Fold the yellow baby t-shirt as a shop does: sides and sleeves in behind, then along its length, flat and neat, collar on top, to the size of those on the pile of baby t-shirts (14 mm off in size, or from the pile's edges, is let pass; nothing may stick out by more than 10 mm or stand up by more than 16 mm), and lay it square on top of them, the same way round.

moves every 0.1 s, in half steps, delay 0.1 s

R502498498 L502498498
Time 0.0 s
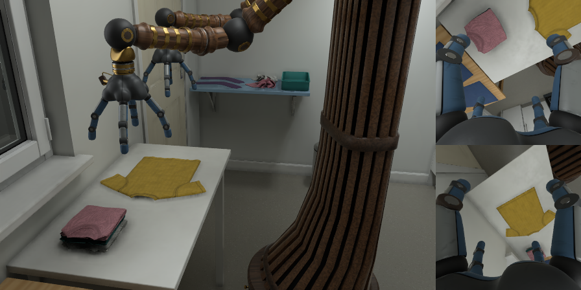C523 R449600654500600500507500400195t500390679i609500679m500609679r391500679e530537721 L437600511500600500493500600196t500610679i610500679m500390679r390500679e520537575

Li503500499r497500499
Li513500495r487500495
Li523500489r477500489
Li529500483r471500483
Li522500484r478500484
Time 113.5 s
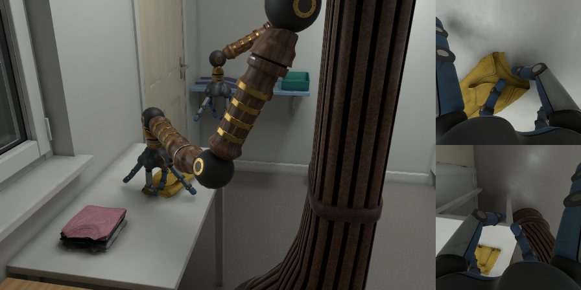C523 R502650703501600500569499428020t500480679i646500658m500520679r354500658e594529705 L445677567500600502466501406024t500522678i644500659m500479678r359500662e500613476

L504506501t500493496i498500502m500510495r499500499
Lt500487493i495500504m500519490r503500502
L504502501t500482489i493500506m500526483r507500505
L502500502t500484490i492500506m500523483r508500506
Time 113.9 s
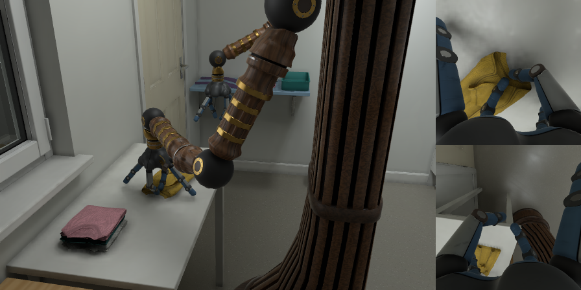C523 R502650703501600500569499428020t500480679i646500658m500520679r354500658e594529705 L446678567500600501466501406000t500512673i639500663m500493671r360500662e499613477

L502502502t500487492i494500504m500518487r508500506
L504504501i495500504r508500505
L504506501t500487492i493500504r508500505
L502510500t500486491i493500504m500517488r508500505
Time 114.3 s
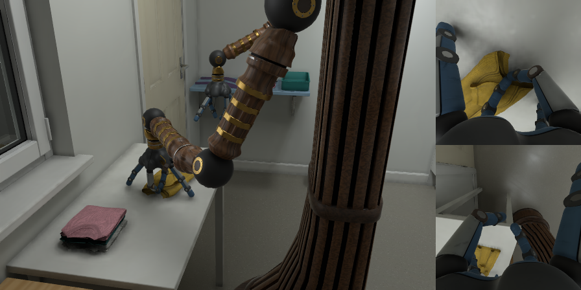C523 R502649703501600500569499428020t500480679i646500658m500520679r354500658e594529705 L446679568500600501466501406000t500510673i632500669m500497669r370500670e499612477

Lt500485491m500518487r508500505
L502508500i494500503m500519487r508500504
L502506500t500485491i494500503
Lt500484490i494500503m500520486r504500502
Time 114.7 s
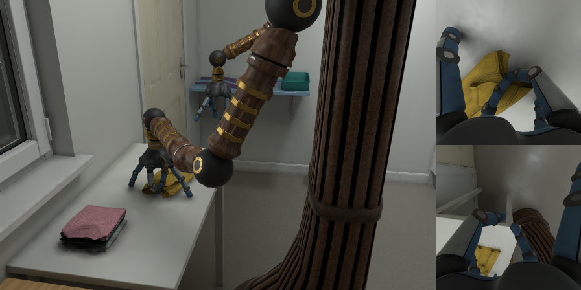C523 R502650703501600500569499428020t500480679i646500658m500520679r354500658e594529705 L446679568500600501466501406000t500509673i623500674m500496670r380500675e499612477

Li495500502m500521486r504500502
Lt500484490i496500502m500521485
L502506498i497500501
Lt500484489
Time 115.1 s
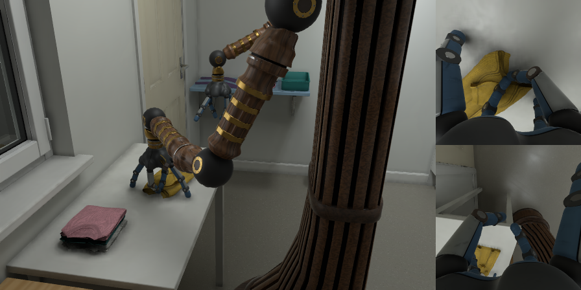C523 R502650703501600500569499428020t500480679i646500658m500520679r354500658e594529705 L446678568500600501466501406000t500509674i618500676m500496671r384500677e499612477

hold
Lt500484489
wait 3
L502498498
hold
L501494496
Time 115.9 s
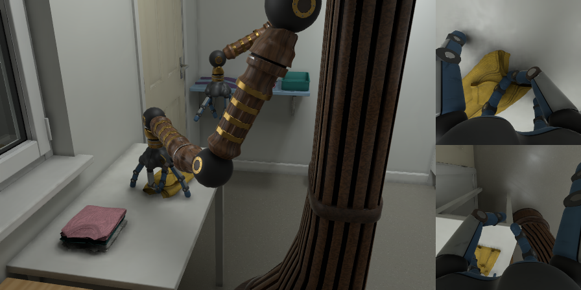C523 R502650703501600500569499428020t500480679i646500658m500520679r354500658e594529705 L446678568500600501466501406000t500509675i616500677m500496671r384500677e499612477

L501486496
L501482496
L501482496498500500500
L502482498
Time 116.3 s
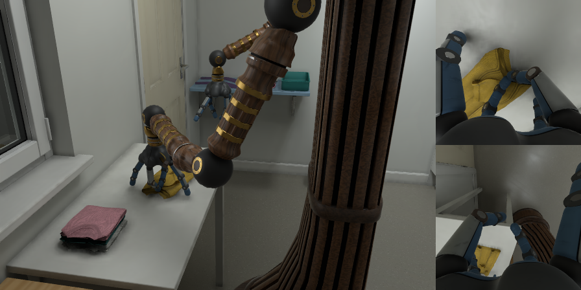C523 R502649703501600500569499428020t500480679i646500658m500520679r354500658e594529705 L446675568500600501466501406000t500509675i616500677m500496671r384500677e499612477

L500482498t500506504i530500481m500490507r470500480
Lt500503504m500492507
Lt500501503m500494506
L502498498t500497501m500500503
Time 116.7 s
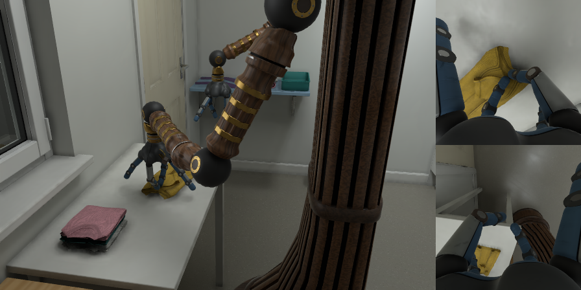C523 R502650703501600500569499428020t500480679i646500658m500520679r354500658e594529705 L446673568500600500466500406003t500513678i643500661m500490677r359500661e498612477

Lt500496500m500503501
Lt500499500m500500501
L501500496t500508500m500492500
Lt500515500m500486499
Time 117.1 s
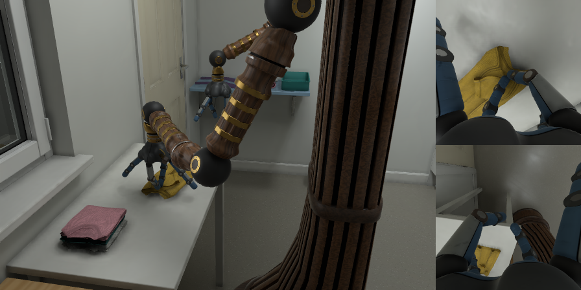C523 R502650703501600500569499428020t500480679i646500658m500520679r354500658e594529705 L446673568500600500466500406000t500510679i646500658m500490679r355500658e498612477

L501498494
L499498492m500491500
L498498490498500500500m500496501
L498500490
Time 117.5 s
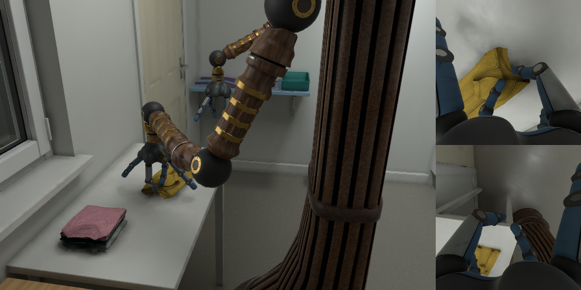C523 R502650703501600500569499428020t500480679i646500658m500520679r354500658e594529705 L445673567500600500466500406028t500524679i646500658m500477678r355500658e498612477

L499500492
L501498492
L501498494
L501498494
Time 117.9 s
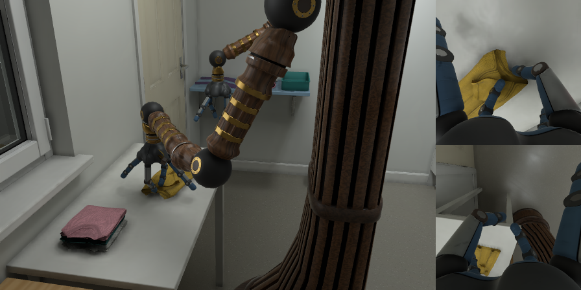C523 R502650703501600500569499428020t500480679i646500658m500520679r354500658e594529705 L445673565500600499466499406029t500524679i646500658m500476679r355500658e498612476

hold
hold
L502504500t500501500m500499500
L502508502502502500500t500502500m500498500
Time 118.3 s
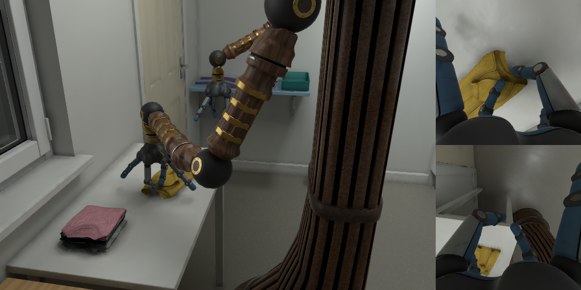C523 R502650703501600500569499428020t500480679i646500658m500520679r354500658e594529705 L445673565500600499466499406029t500524679i646500658m500476679r355500658e498612476

L502510502
L502510500
L502508500
L502506498
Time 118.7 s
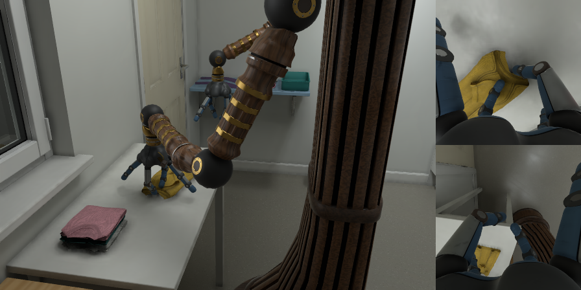C523 R502650703501600500569499428020t500480679i646500658m500520679r354500658e594529705 L445675566500600500465500406033t500526679i646500658m500474679r355500658e499612476

hold
L502500498
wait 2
L502500498
L502502498
L502502498
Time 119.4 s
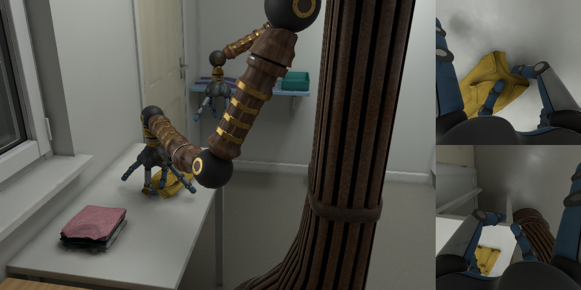C523 R502650703501600500569499428020t500480679i646500658m500520679r354500658e594529705 L445676566500600500465500406033t500526679i646500658m500474679r355500658e499612476

L502502498
L502502498
L502502498
L502502498
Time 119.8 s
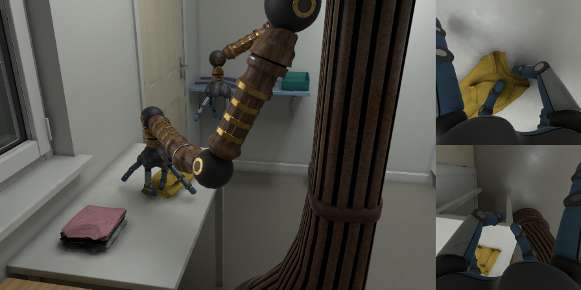C523 R502650703501600500569499428020t500480679i646500658m500520679r354500658e594529705 L445677566500600500465500406032t500526679i646500658m500474679r355500658e499612476

hold
Lm500499500
hold
Lm500498501
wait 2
Lt500499500m500501500
L504500499t500494498i498500501m500507497r502500502
L504500501t500499500i500500499m500501500r499500500
L502500502t500494497i499500501m500509496r502500502
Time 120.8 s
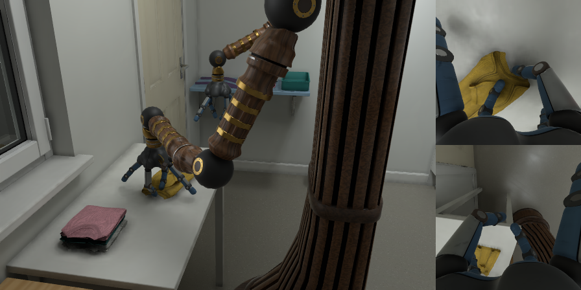C523 R502650703501600500569499428020t500480679i646500658m500520679r354500658e594529705 L445677566500600500465500406028t500524678i645500659m500476678r355500658e499613476

L502500502t500500501i502500498m500498502r499500499
Lt500499500i501500500m500501500r500500499
L502498502t500494497i495500504m500509496r504500504
L502498502t500498501i501500500m500501502r499500499
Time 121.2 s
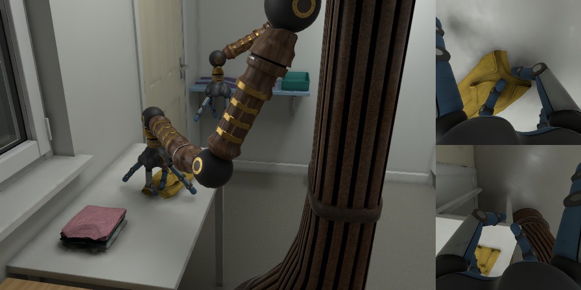C523 R502650703501600500569499428020t500480679i646500658m500520679r354500658e594529705 L445677567500600500465500406022t500522678i645500658m500480677r355500658e499612477

L502502502t500499502
L502504502t500500503m500498504
L504502501t500498500m500499501
L504504501t500490494i497500503m499512493r498500498
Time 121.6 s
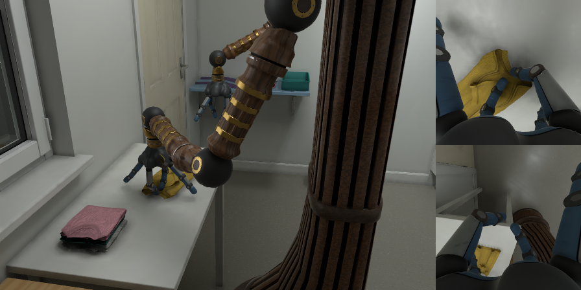C523 R502650703501600500569499428020t500480679i646500658m500520679r354500658e594529705 L446677568500600500465500406015t500519679i645500658m501484677r359500662e498612477

L504504501t500481488i492500506m500525484r501500501
L502500502t500478486m500530479r504500503
L502498502t500483489i492500506m500524482r506500504
L502500500i492500506r506500505
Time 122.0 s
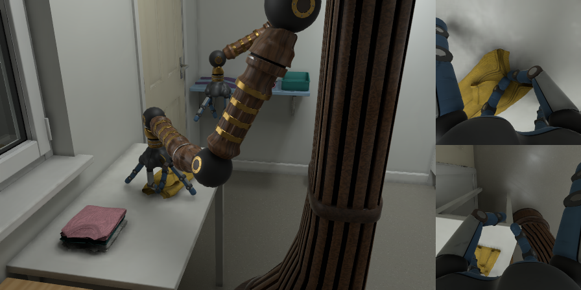C523 R502650703501600500569499428020t500480679i646500658m500520679r354500658e594529705 L446678568500600500465500406000t500511674i638500663m500492673r362500665e498612478

L502502498i492500505r503500502
Li492500505r501500500
Li492500505r502500501
Li492500505r505500503
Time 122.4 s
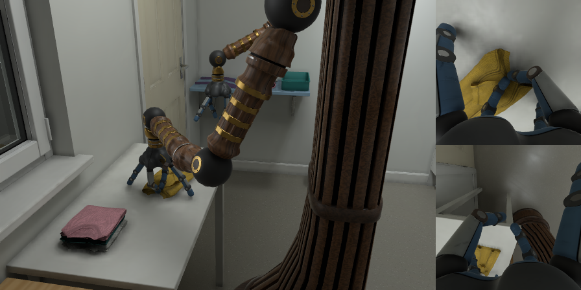C523 R502650703501600500569499428020t500480679i646500658m500520679r354500658e594529705 L446678569500600500465500406000t500510675i629500670m500492673r370500670e498612478

Li491500505r506500504
L502496498i492500504
L502494498
L502490498i496500502r500500499
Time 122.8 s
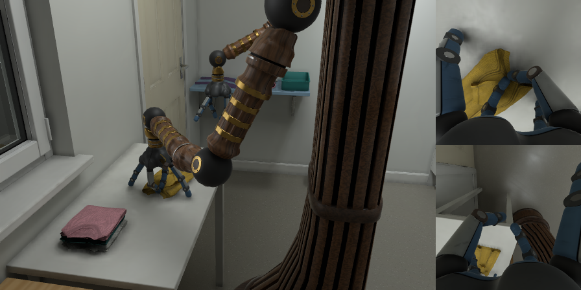C523 R502650703501600500569499428020t500480679i646500658m500520679r354500658e594529705 L446678569500600500465500406000t500510675i619500676m500492673r376500674e498612478

L502486498i498500501r499500499
L502484498r501500500
L502482500r504500502
L502480500
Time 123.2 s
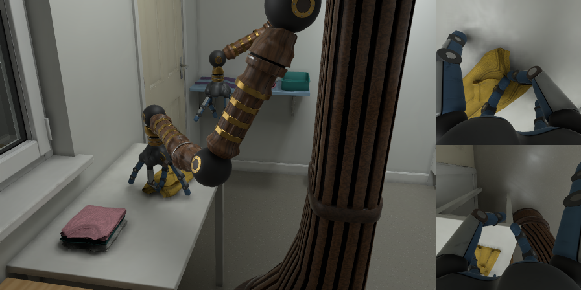C523 R502650703501600500569499428020t500480679i646500658m500520679r354500658e594529705 L446676569500600500465500406000t500510675i616500677m500492673r376500674e498612478

L502478502r504500502
L504476501r503500501
L504476501
L502482502r502500501
